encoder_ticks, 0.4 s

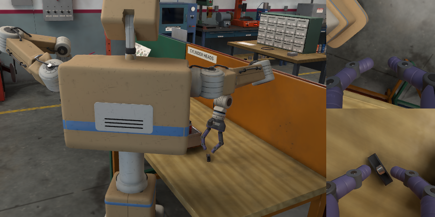R joints 93 52 -122 105 -63 17 83, 266 -321 55, -32 22 -92, 55 84 1, 26, tips 0 -21 146, 0 21 146. L joints 129 58 -124 134 -77 14 37, 284 351 201, 0 0 -100, 57 83 0, 18, tips 0 18 146, 0 -17 146. Torso joints 593. Base. Camera -1005 -193 750, 93 7 -37, 9 -100 3
3111,2641,659,3238,1332,2244,2996,26,0,-21,146,0,21,146,3517,2711,640,3570,1173,2209,2467,18,0,18,146,0,-17,146,593,0,0,2048

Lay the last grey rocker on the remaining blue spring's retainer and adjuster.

3134,2613,650,3404,1316,2024,2947,26,0,-22,146,0,21,146,3517,2711,640,3569,1174,2209,2466,18,0,17,145,0,-17,146,593,0,0,2048
